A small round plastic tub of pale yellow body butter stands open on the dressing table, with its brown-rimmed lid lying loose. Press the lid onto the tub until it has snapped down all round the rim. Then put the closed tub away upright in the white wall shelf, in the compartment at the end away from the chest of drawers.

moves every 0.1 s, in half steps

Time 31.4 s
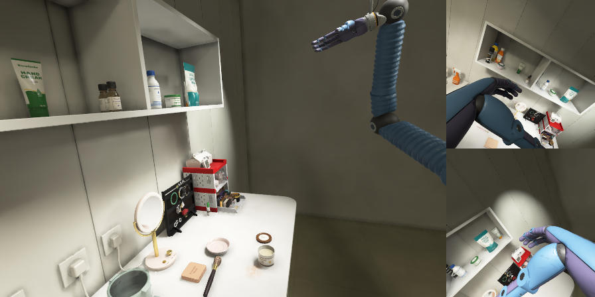C512 R603444481407531480481509598116t515473639i523611642m506611642r489611637e689537507 L548444330493534594599493510116t515527639i523389642m506389642r489389637e544516208

R501496496 L501498496
R497508495501498498500t500503501i500496500m500496500r500496500
R490526494505496497500t500506502i500493500m500493500r500493500
R481550494511494494500t500509502i500490500m500490500r500490500
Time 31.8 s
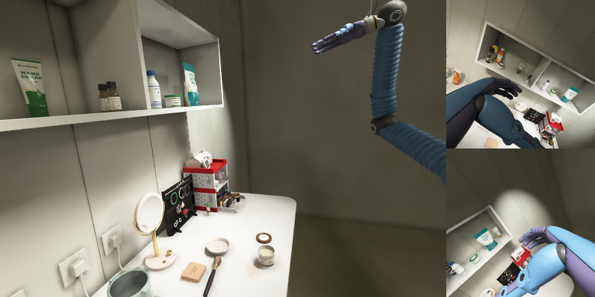C512 R602447481408533479480507598116t515476640i523607642m506607642r489608637e690539508 L548444330493534594599493510116t515527639i523389642m506389642r489389637e544516208

R473570492514492491500t500508502i500498500m500499500r500495500
R465586491515490489500t500519503i500493501m500497500r500496500
R461592490516490488500t500502500i500498500m500497500e535546509
R461596490517490486500t500503501i500497500m500498500r500498500
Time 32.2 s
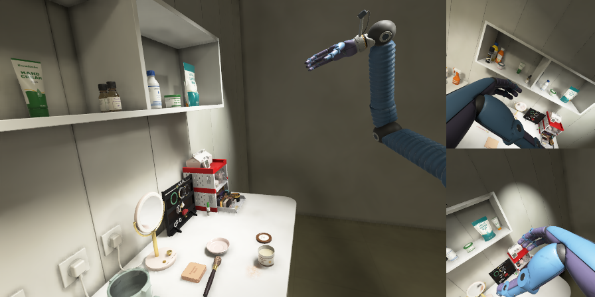C512 R593468479413543477474497596095t515489643i523599643m506601642r490601637e695549510 L548444330493534594599493510116t515527639i523389642m506389642r489389637e544516208

R462596488517488486500t500512501i499492500m500495500
R461596487517488486500t500499500i500499500m500499500
R460596489516488488500t500505500i500495500m500496500
R460598489516490488500t500488497i501505499m500501500
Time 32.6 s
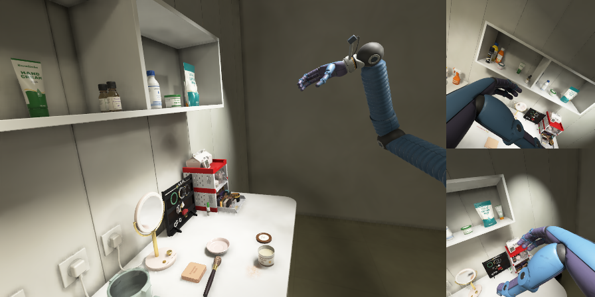C512 R585490478420554476465488593087t515494643i523594643m506598642r490600637e702558511 L548444330493534594599493510116t515527639i523389642m506389642r489389637e544516208

R461596490517490486500e531528501
R462596488517488486500i500504500
R461596487516488488500t500497500
R460598489516490488500
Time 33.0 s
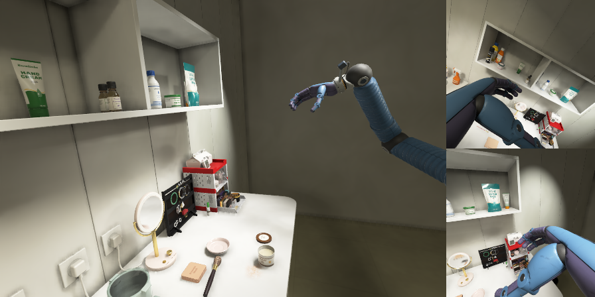C512 R577513476427565478456481588100t515484641i523599642m506599642r490600637e708563511 L548444330493534594599493510116t515527639i523389642m506389642r489389637e544516208

R460596489517490486500
R460596489517488486500
R460596489516488488500
R460598489516490488500
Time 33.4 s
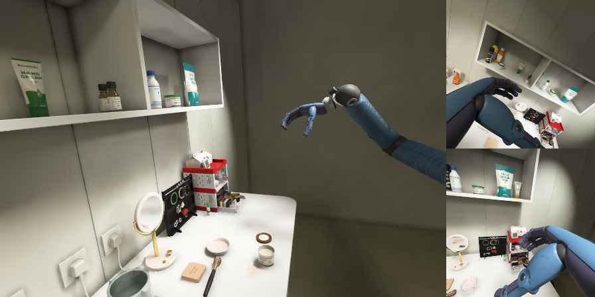C512 R568535474436574481447475581100t515484641i523599642m506599642r490600637e708568512 L548444330493534594599493510116t515527639i523389642m506389642r489389637e544516208

R460598489517490486500e490514502
R460598489517490486500e486512504
R461596487516490488500e483512504
R460598489516488488500e480514504
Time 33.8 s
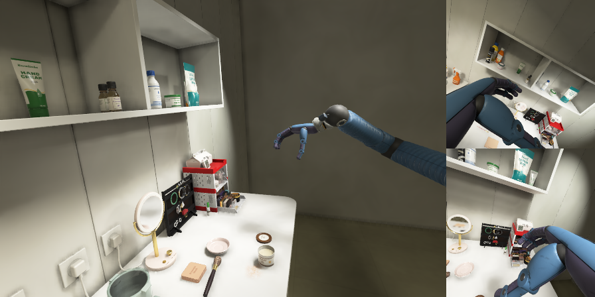C512 R559557473445582486438471573100t515484641i523599642m506599642r490600637e706570512 L548444330493534594599493510116t515527639i523389642m506389642r489389637e544516208

R460596489517488486500
R460596489517490486500
R459598486516490488500
R461598487518490489500
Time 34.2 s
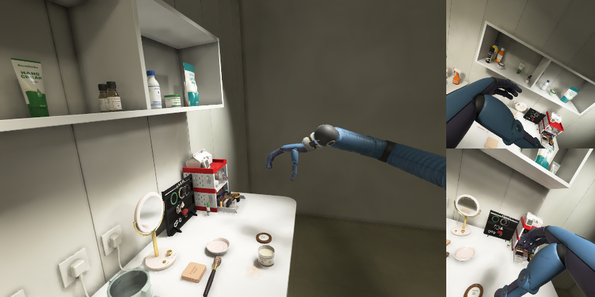C512 R551579471454589493430469564100t515484641i523599642m506599642r490600637e700574513 L548444330493534594599493510116t515527639i523389642m506389642r489389637e544516209

R460598489518490489500
R460598489517488486500e451522502
R458598487517488486500e446518501
R458598487516490488500e445522500
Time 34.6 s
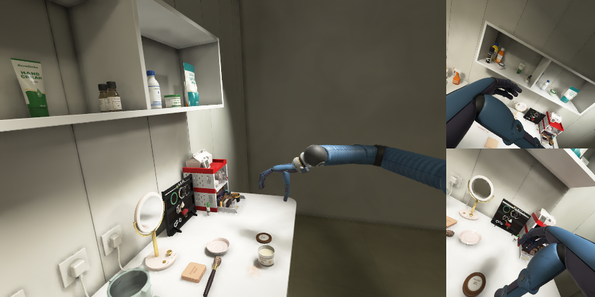C512 R542602469463593501421469553100t515484641i523599642m506599642r490600637e690578514 L548444330492534594599493511116t515527639i523389642m506389642r489389637e544516209

R461598487516490488500e443528498
R462594488518490489500e444528497
R464588490516490490500e446530495
R471568491512492492500e456522496
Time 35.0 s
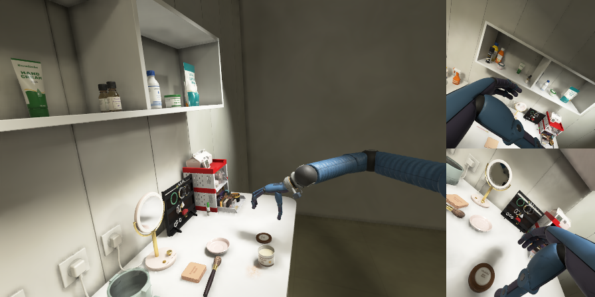C512 R534622468471595510415470544100t515484641i523599642m506599642r490600637e680584513 L548444330493534594599493510116t515527639i523389642m506389642r489389637e544516208

R482548493508494494500
R490526494505496497500
R495512496
R498504499501500498500
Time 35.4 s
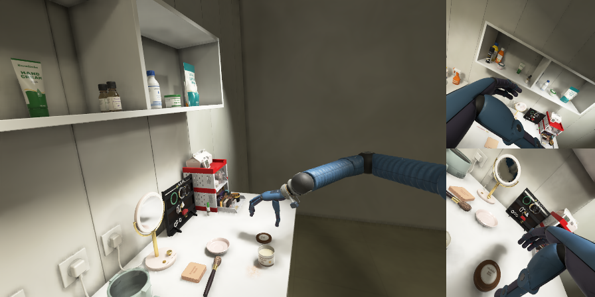C512 R532628467473596512414471541100t515484641i523599642m506599642r490600637e675586513 L548444330493534594599493510116t515527639i523389642m506389642r489389637e544516209

hold
R500496497
hold
hold
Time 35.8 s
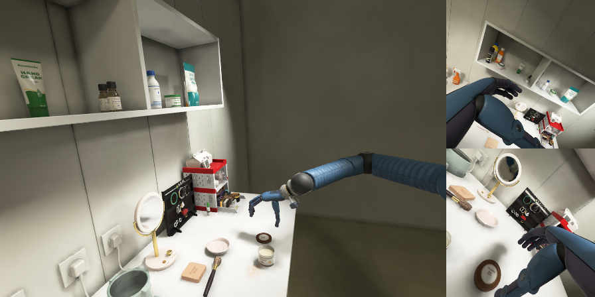C512 R532628467474596512413471541100t515484641i523599642m506599642r490600637e675586513 L548444330493534594599493510116t515527639i523389642m506389642r489389637e544516209

hold
hold
hold
R503492497
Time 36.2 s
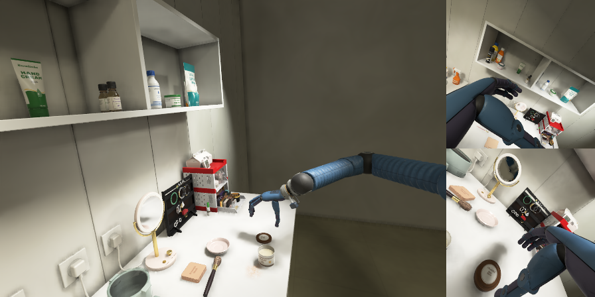C512 R532628467474596512413471541100t515484641i523599642m506599642r490600637e675586513 L548444330493534594599493510116t515527639i523389642m506389642r489389637e544516209

hold
hold
R501496498
hold
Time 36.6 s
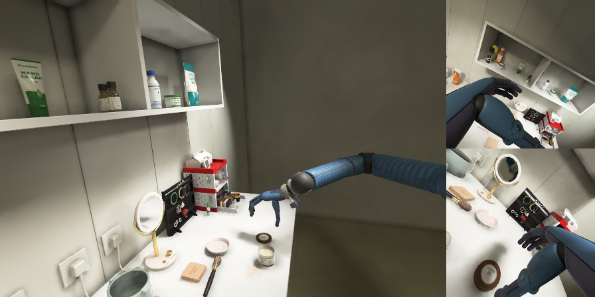C512 R532628467474596512413471541100t515484641i523599642m506599642r490600637e675586513 L548444330493534594599493510116t515527639i523389642m506389642r489389637e544516209

hold
R500504497498500496500
R497514495495500488500
R492524493491500479500
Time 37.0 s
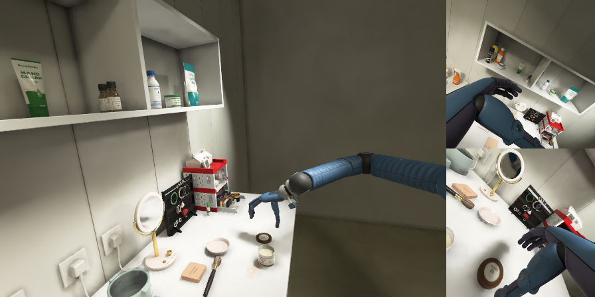C512 R532630466479597510412477542100t515484641i523599642m506599642r490600637e673587513 L548444330492534594599493511116t515527639i523389642m506389642r489389637e544516209

R491532492488500474500
R491540492487500473500
R492542491487500473500e454502492
R495542490488500477500
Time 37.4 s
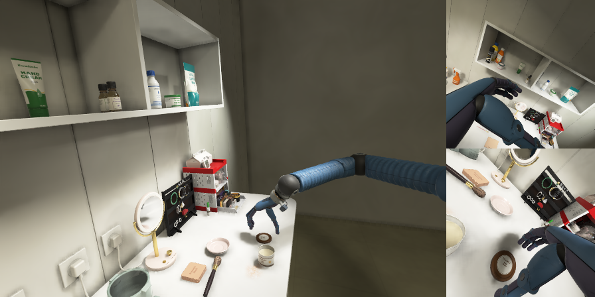C512 R531640464499600500410499543100t515484641i523599642m506599642r490600637e665587511 L548444330493534594599493510116t515527639i523389642m506389642r489389637e544516209

R499538492492502485500
R511536491497502492500
R519524490
R536510483 L504496498
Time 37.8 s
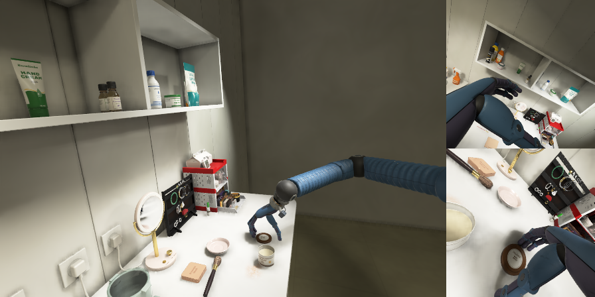C512 R534647463505600498410505543100t515484641i523599642m506599642r490600637e663589511 L548444330493534594599493510116t515527639i523389642m506389642r489389637e544516208

R551500475
R560498470
R559498472502500501500t500501500i500499500m500499500r500499500e534494506
R548500475505500507500t500504501i500496500m500495500r500495500
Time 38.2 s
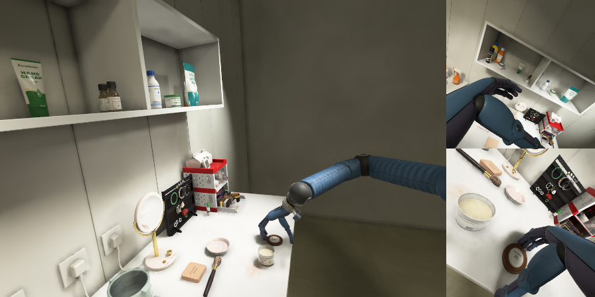C512 R546647457503600499410503543099t515485642i523598642m506599642r490599637e671589512 L548444330493534594599493510116t515527639i523389642m506389642r489389637e544516208

R537504482507500514500t500504502
R529506485508498518500i500496500m500495500r500495500
R522506490510498519500t500501500r500498500
R518508489510500519500t500500501i500498500
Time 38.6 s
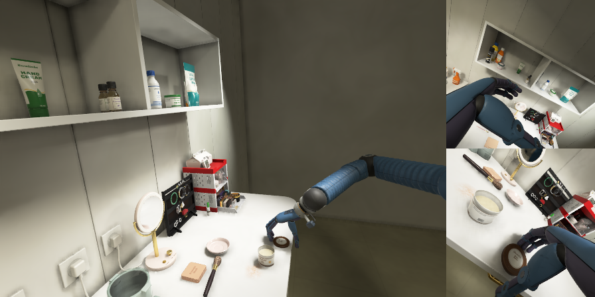C512 R550649455490599505410489543090t515488643i523594642m506593642r490594637e678590513 L548444330493534594599493510116t515527639i523389642m506389642r489389637e544516209

R516508490509500521500t500502500i500500499
R518508489509500521500t500505502i500498500m500499500
R519508490510500519500t500501499i500499500m501500500
R517506493508500518500t500500497i500500501m500501500
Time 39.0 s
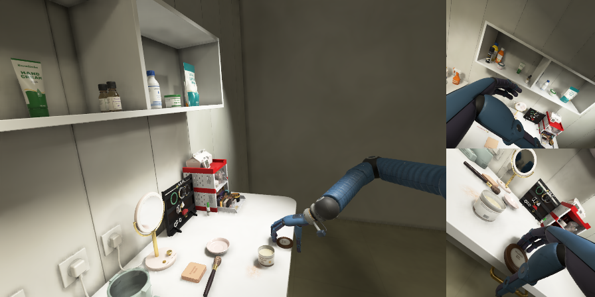C512 R553651453477597511413475542087t515490644i523592642m506593642r490594637e684593513 L548444330493534594599493510116t515527639i523389642m506389642r489389637e544516209

R511504494507500514500t500500498i500501500m500501500
R508502494503500508500t500501499
hold
Rt500500499
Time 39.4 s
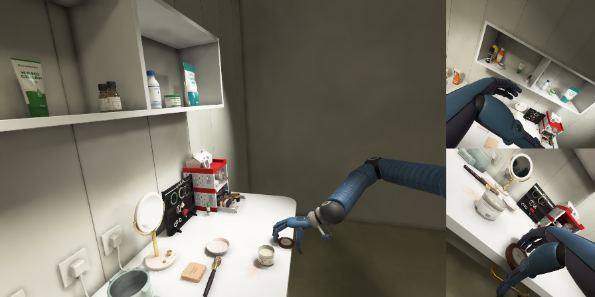C512 R554652453470595514415467541089t515489642i523593642m506593642r490594637e687594513 L548444330493534594599493510116t515527639i523389642m506389642r489389637e544516209

Rt500502499i500499500m500499500r500499500
Rt500505500i500495500m500495500r500495500
Rt500505501
Rt500506501i500495500m500495500r500495500
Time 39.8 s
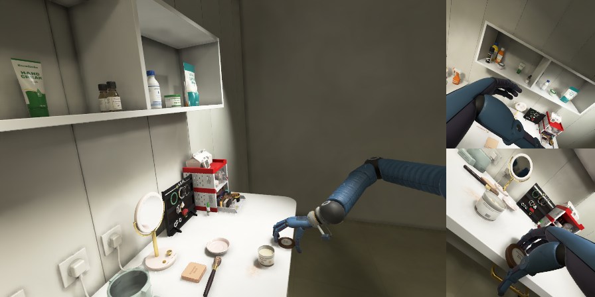C512 R554652453470595514415467541083t515493641i523590642m506591642r490590637e687594513 L548444330493534594599493510116t515527639i523389642m506389642r489389637e544516209

Rt500501500i500499500m499500500r500495500
Rt500504501i500498500m500499500
Rt500507502i500495500m500497500r500498500
Rt500510503i499493500m500496500
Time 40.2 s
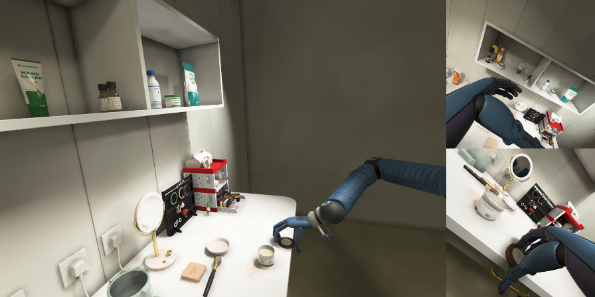C512 R554652453470594514415467541081t515495642i523590642m506591642r490586637e687594513 L548444330493534594599493510116t515527639i523389642m506389642r489389637e544516209

hold
Ri499493500m500495500r500499500
Rr500498500
Rt500506501
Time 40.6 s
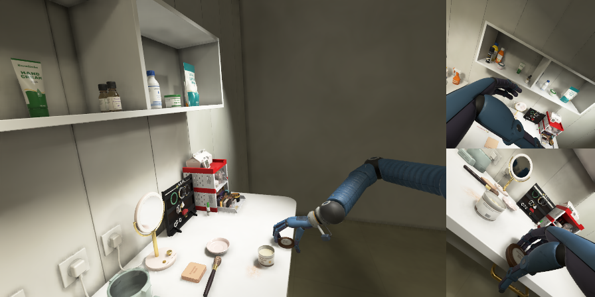C512 R554652453470594514415467541079t515497643i523590642m506591642r490585637e687594513 L548444330493534594599493510116t515527639i523389642m506389642r489389637e544516209

hold
R501494498
R501480498
R501458498
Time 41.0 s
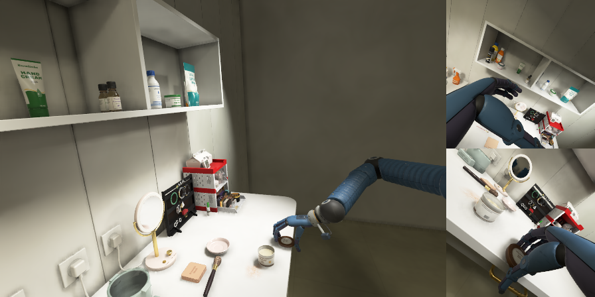C512 R554650453470595514415467541079t515496642i523589642m506590643r490585638e687594513 L548444330493534594599493510116t515527639i523389642m506389642r489389637e544516209

R498432496e495474503
R494412492e485468502
R474410475500498500500
R454424455500494500500
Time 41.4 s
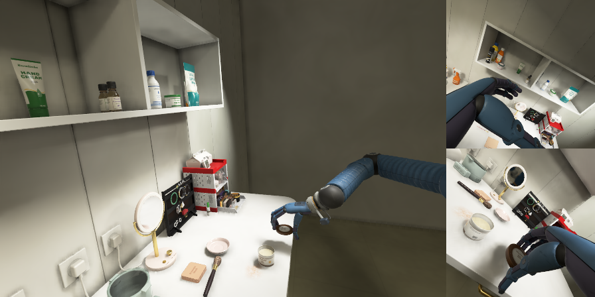C512 R550633449470595513414467540079t515496642i523589642m506590643r490585638e683589513 L549444330492534594599493511116t515527639i523389642m506389642r489389637e544516209

R436452439502492501500
R428480430502492501500e388510485
R427494429500492500500e389514481
R433496434500492500500e399510479 L504496495
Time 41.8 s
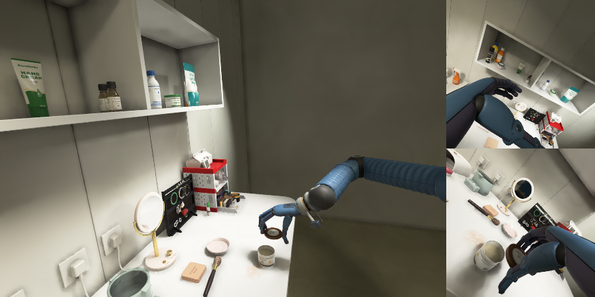C512 R535629435470595512412467535079t515496642i523589642m506590643r490585638e662590510 L548444330493534594599493510116t515527639i523389642m506389642r489389637e544516209

R451500450502492501500
R469498468
R485496484
R492496491
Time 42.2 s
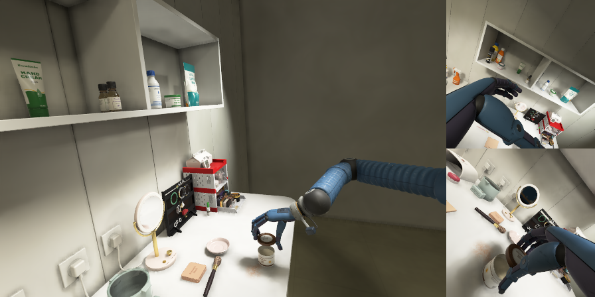C512 R529629429469594512411467532079t515496642i523589642m506590643r490585638e650591507 L548444329492534594599493510116t515527639i523389642m506389642r489389637e544516209

R497498495
hold
hold
hold
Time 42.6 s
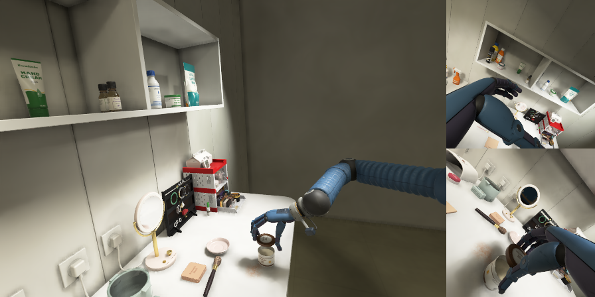C512 R528629428469594512411467532079t515496642i523589642m506590643r490585638e649592507 L548444329492534594599493511116t515527639i523389642m506389642r489389637e544516208

R503496500
Rt499507501m501497499
R503506500500498500500
R501524498
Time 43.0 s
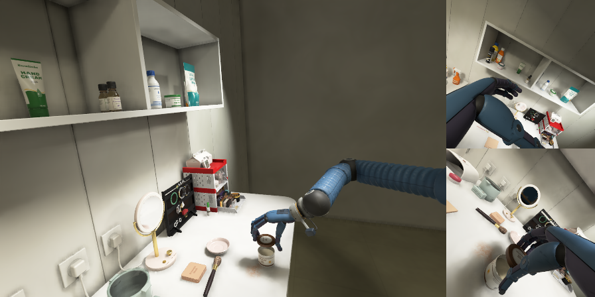C512 R528630428469594512411467531080t514495642i523589643m506591642r490585638e650592507 L548444329493534594599493510116t515527639i523389642m506389642r489389637e544516209

R501540498499500502500
R501542498
R503534500e501514498
R502520501
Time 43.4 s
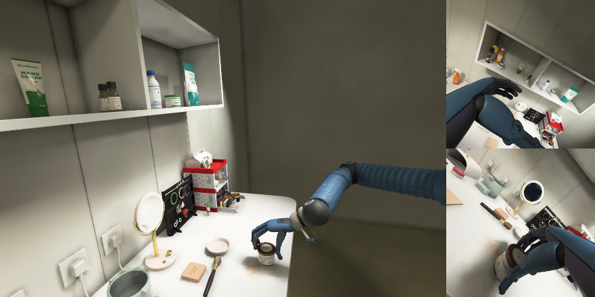C512 R528639428468594511411466532080t514495642i523589643m506591642r490585638e650596507 L548444330493534594599493510116t515527639i523389642m506389642r489389637e544516209

R502508501
R501506498
R501504498
R501502498
